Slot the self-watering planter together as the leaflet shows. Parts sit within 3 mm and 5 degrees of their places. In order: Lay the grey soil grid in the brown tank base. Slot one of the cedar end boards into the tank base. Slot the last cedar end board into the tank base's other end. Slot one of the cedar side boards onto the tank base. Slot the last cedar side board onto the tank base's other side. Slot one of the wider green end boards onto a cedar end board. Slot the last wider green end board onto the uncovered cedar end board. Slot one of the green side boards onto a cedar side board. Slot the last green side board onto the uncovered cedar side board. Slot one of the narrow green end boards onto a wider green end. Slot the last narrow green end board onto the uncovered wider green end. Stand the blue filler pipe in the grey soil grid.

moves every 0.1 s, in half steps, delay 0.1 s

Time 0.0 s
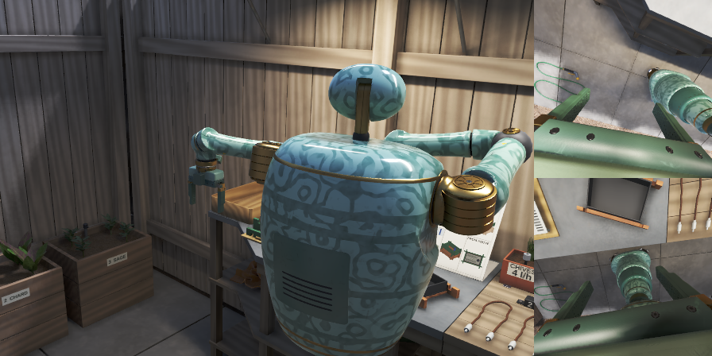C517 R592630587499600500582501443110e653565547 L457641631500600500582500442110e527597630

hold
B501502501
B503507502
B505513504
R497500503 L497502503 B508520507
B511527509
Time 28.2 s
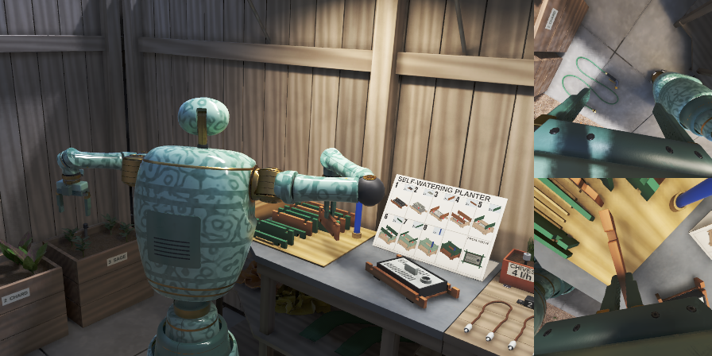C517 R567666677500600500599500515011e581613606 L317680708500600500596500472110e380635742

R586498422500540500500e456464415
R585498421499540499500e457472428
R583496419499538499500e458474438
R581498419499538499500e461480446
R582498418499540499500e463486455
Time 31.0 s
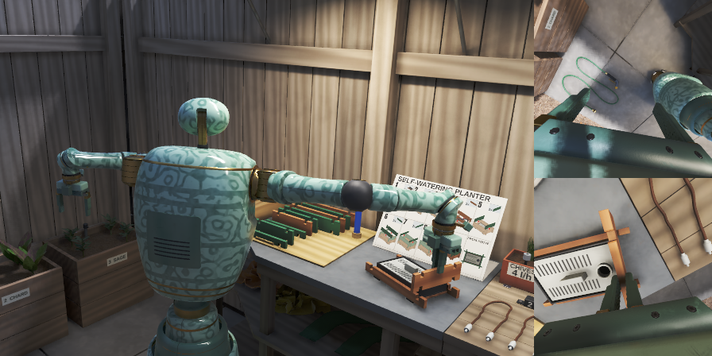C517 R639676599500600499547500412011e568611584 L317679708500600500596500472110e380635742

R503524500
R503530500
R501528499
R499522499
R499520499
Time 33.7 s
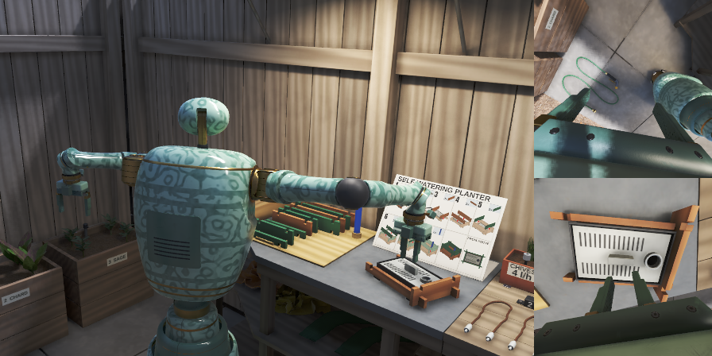C517 R618677624500600499576499435032e564608579 L317679708500600500596500472110e380635742

R428502587501464501500e511498515
R430500587501464501500e516504518
R429500588501462501500
R431500584501462501500
R429502582500464503500
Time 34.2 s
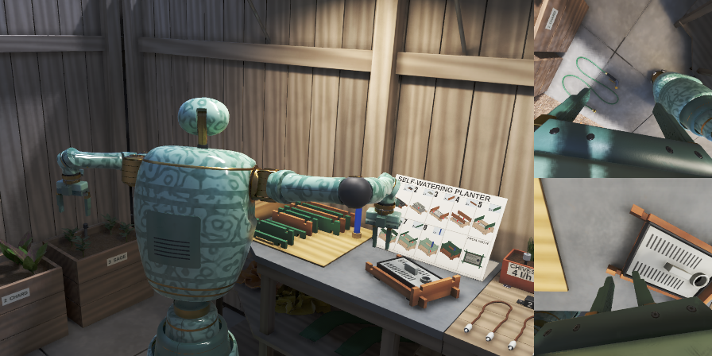C517 R600677647500600499593499464032e568608585 L317679708500600500596500472110e380635742

R429502585501464501500e535518546
R432502585501464501500e538524555
R432500585501464501500e539526562
R431500584500464500500
R429500585500462500500
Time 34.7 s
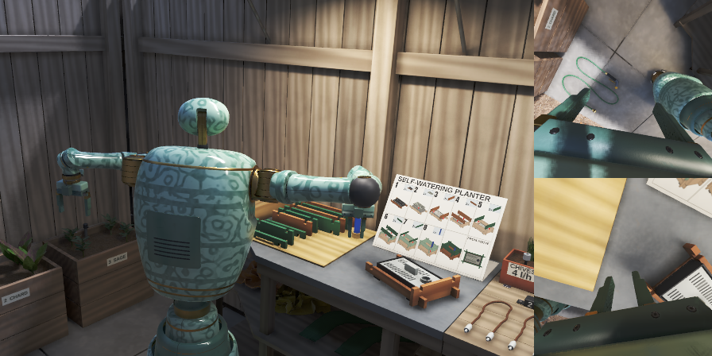C517 R582678669500600499600500496032e578614600 L317679708500600500596500472110e380635742

R429500585501464501500
R429500585501464501500
R429502582501464501500
R428502584501464501500
R429500585501464501500e506538612
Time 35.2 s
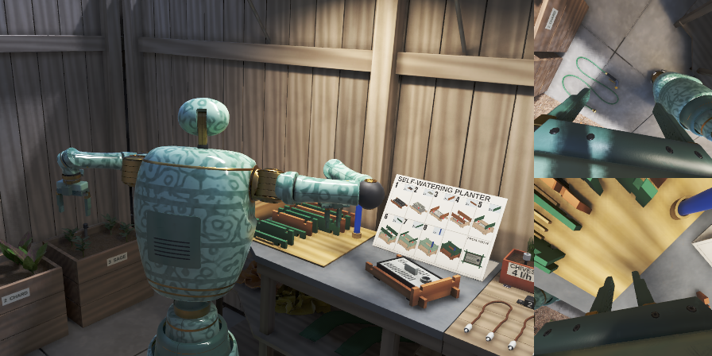C517 R563678691500600499596500529032e586625625 L317679708500600500596500472110e380635742

R429500585501464499500
R431500584501462499500
R429500582501462501500
R429500585501464501500
R432500580500466500500
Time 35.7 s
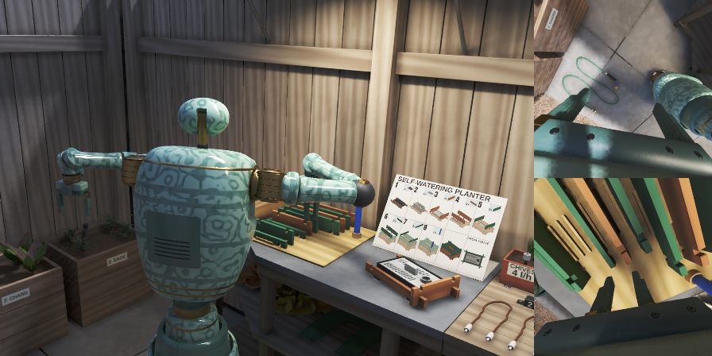C517 R545678713500600499581501559032e582632655 L317680708500600500596500472110e380635742

R437502576501468499500
R450508558503474500500
R466512540501482501500
R482514522501490501500
R492512512
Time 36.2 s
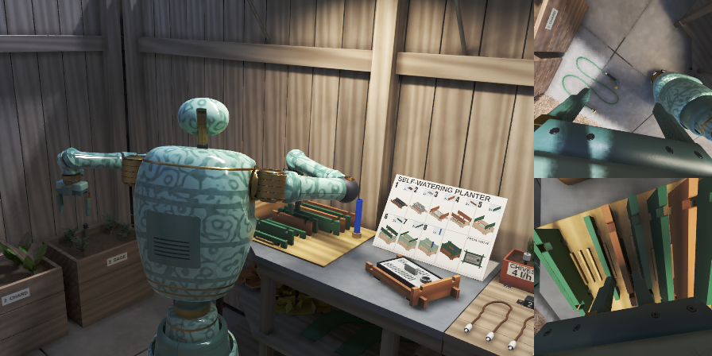C517 R532680729500600499565501576032e574636672 L317680708500600500596500472110e380635742

R497506503
R500502500500500500500
hold
hold
hold
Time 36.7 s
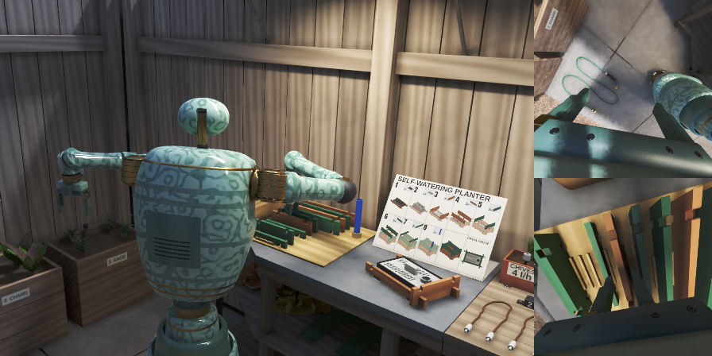C517 R531681730500600499564500576032e574637672 L317680708500600500596500472110e380635742

hold
hold
R500498497
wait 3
R500500500
R500504500500498500500
R499516499
R499524499
R500522497
R501516499
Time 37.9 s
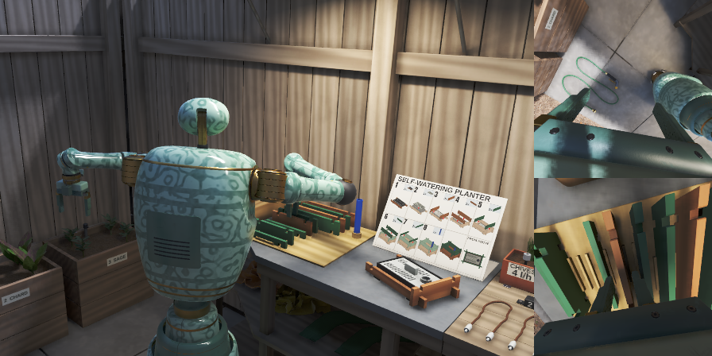C517 R531685730500600499564500577032e573639671 L317680708500600500596500472110e380635742

R500508500
R499504499
hold
hold
hold
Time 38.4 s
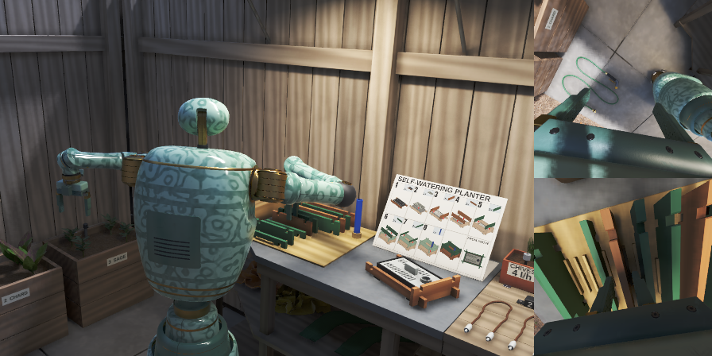C517 R531687730500600499564500577032e573640671 L317680708500600500596500472110e380635742

R500500500500500500468
hold
hold
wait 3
R500484500
R501466499
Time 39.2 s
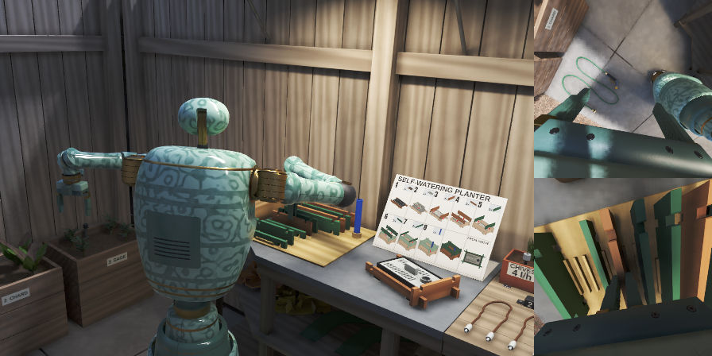C517 R531686730500600499564501577011e573639671 L317680708500600500596500472110e380635742

R510446493500496500500
R522438485500492500500
R545450469500486500500
R567466454500478500500
R584480443499472501500
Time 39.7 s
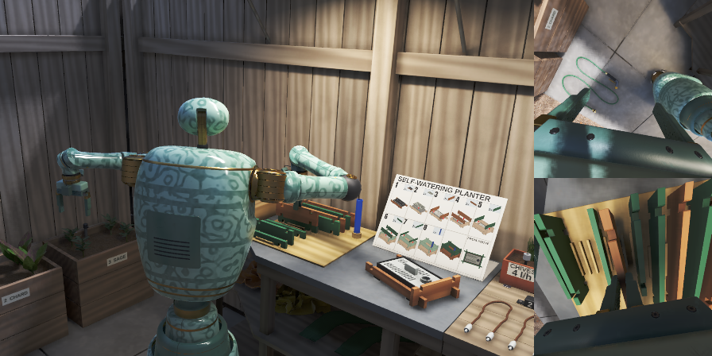C517 R540674724500600500556500583011e579632664 L317680709500600500596500472110e380635742

R590488438499468501500
R589494434499468499500
R587494432499468499500
R586496431500468500500
R586496431500468500500
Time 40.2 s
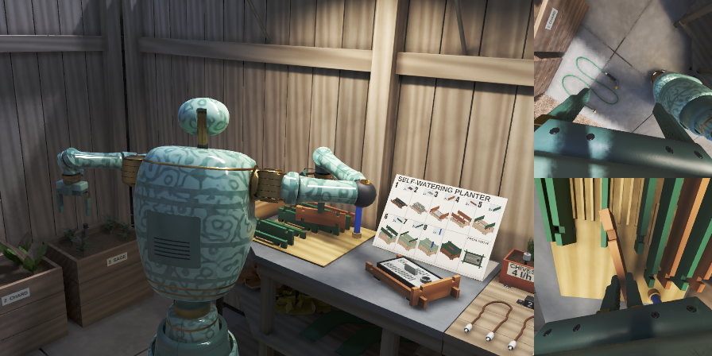C517 R563672707500600500530500596011e585629639 L317680708500600500596500472110e380635742

R583496428499468499500
R580494425499468499500
R579494421499468501500
R575496419499468501500
R574496418500468500500
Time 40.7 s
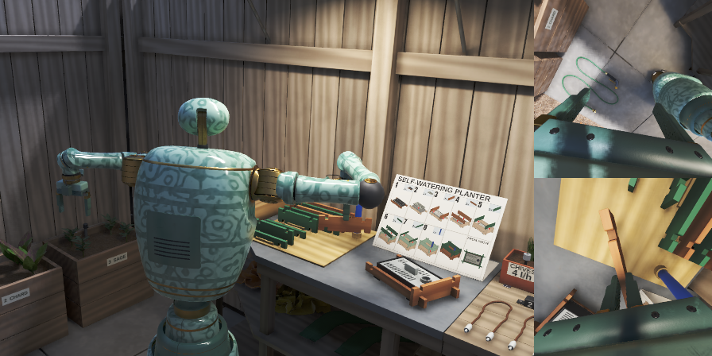C517 R584671688500600500501500600011e584619615 L317679708500600500596500472110e380635742

R571496415500466500500
R570494413500466500500
R567494413500468500500
R565494412500468500500
R561496410500468500500
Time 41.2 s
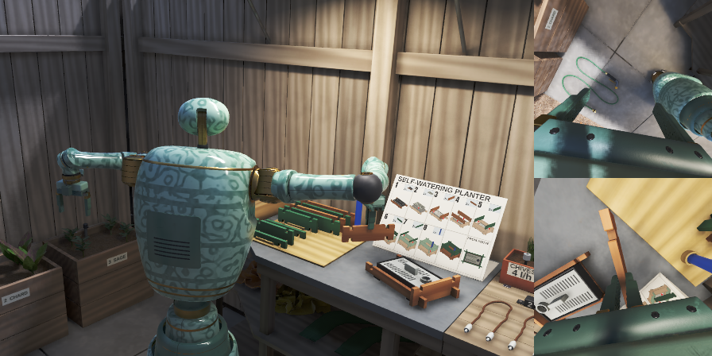C517 R602670665500600500473500596011e576609597 L317679708500600500596500472110e380635742

R558500413500470500500
R549504424500474500500
R534516446499480499500
R521526470499488499500
R509524486
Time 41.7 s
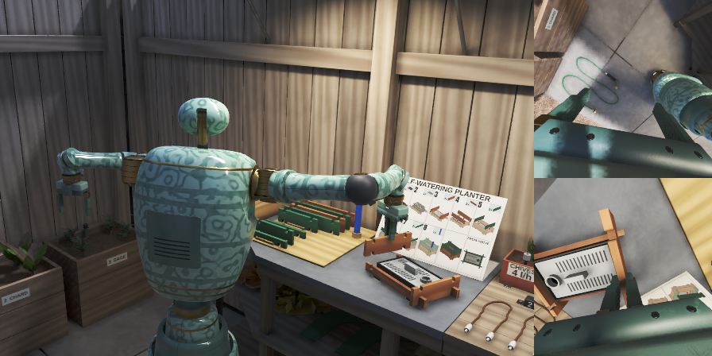C517 R613674649500600500454500589011e572608589 L317679708500600500596500472110e380635742

R503516494
R500508497
hold
hold
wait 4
R499514501501500499500e500510497
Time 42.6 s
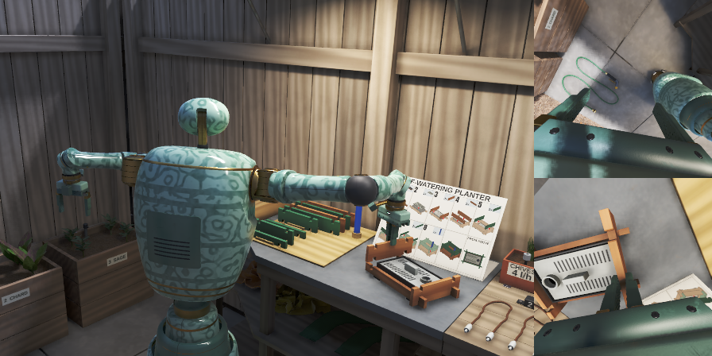C517 R614676648500600500453500588011e572609589 L317679708500600500596500472110e380635742

R499528501504498496500
R499532501
R499528499501500499500
R499524499
R500524500
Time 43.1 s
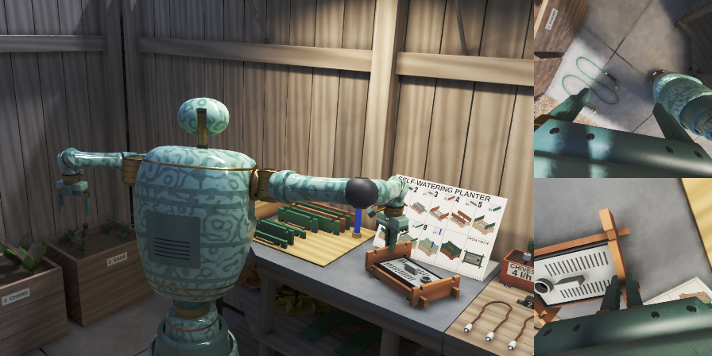C517 R613682648502600502453499588011e572611589 L317680708500600500596500472110e380635742

R500518500
R500518500
R500526500
R500532500
hold
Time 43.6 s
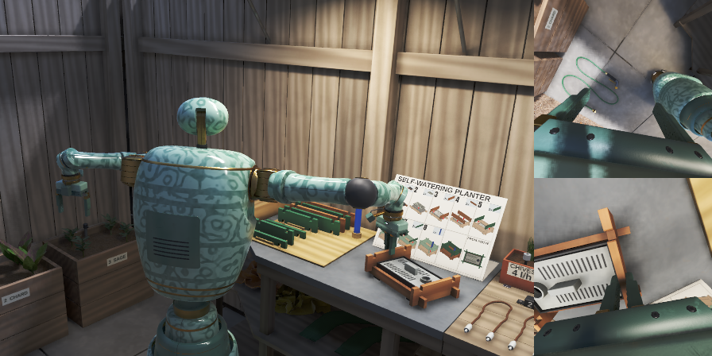C517 R613687648503600502453499588012e573612590 L317680708500600500596500472110e380635742

hold
hold
hold
hold
R500500500500500500511
R500496500
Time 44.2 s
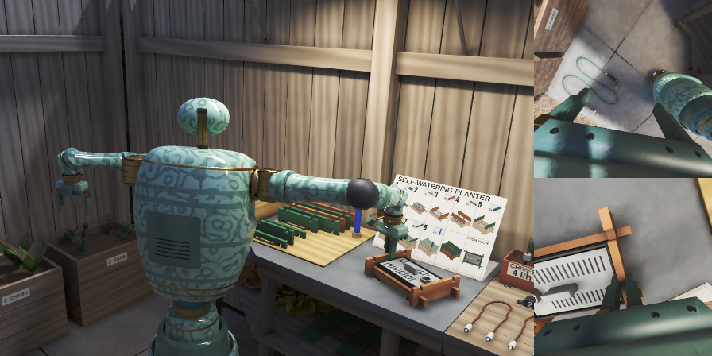C517 R613689648502600502453499588021e573612590 L317679708500600500596500472110e380635742

R500480500
R499464501
R490452515500506500500
R480452535499512501510
R467464561499520501500e516502526
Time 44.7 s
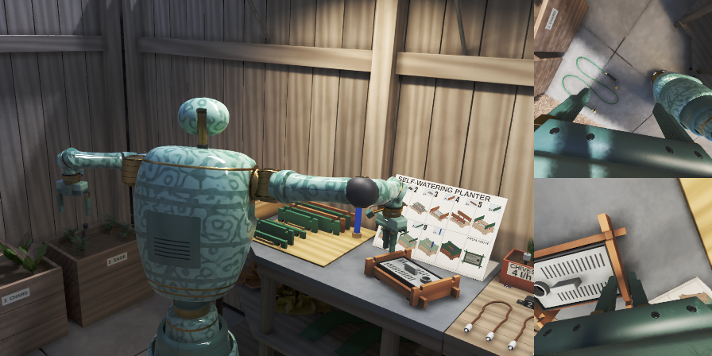C517 R611680652502600501457500590032e573610591 L317679708500600500596500472110e380635742

R455480581500528500500e525510542
R449488592500532500500e531516553
R446488597500534500500
R446488597500534500500
R444488599500534500500
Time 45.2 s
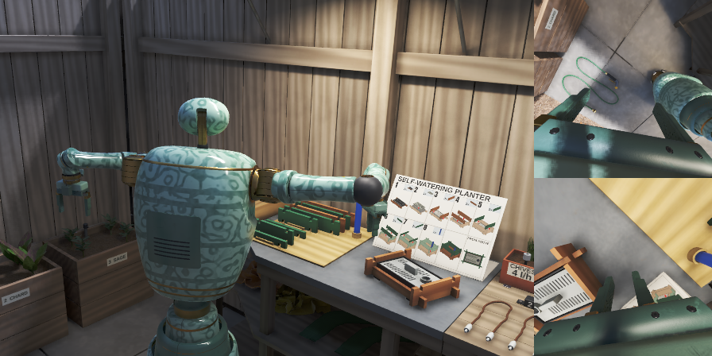C517 R598675675502600500483500599032e580614605 L317679708500600500596500472110e380635742

R447490596501534501500
R447492596501534501500
R446496597500534500500
R446498597500534500500
R444502599501534499500
